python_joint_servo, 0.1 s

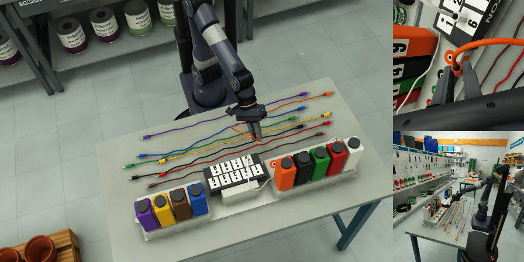R joints -14 2 110 -11 30 70, 474 78 151, 62 5 -78, -58 -64 -51, 15. Torso joints 378. Base. Camera 1222 -237 1443, -55 7 -83, 27 96 -10
arm.servo_j([-0.236, 0.033, 1.918, -0.191, 0.528, 1.226])
arm.gripper.move(0.015)
torso.move(0.378)
base.move(0.000, 0.000, 0.000)

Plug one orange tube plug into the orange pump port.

arm.servo_j([-0.321, 0.052, 1.896, -0.346, 0.541, 1.192])
arm.gripper.move(0.000)
